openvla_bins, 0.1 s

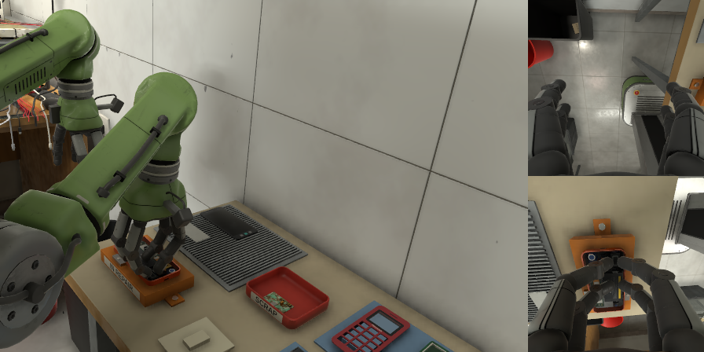R -183 133 704, -20 90 39, -73 14 -67, 4, tips 18 -11 146, 18 10 147, -18 10 147, -18 -10 147. L -359 -11 888, -10 91 40, 68 36 -65, 126, tips 18 74 147, 18 -74 147, -18 -74 147, -18 74 147. Base. Camera 1205, 10 -91 -40

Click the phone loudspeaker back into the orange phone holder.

128 128 128 128 128 128 14 128 128 128 128 129 129 128 128 128 128 128 128 128 128 128 128 128 128 255 128 128 128 128 128 128 128 128 128 128 128 128 128 128 128
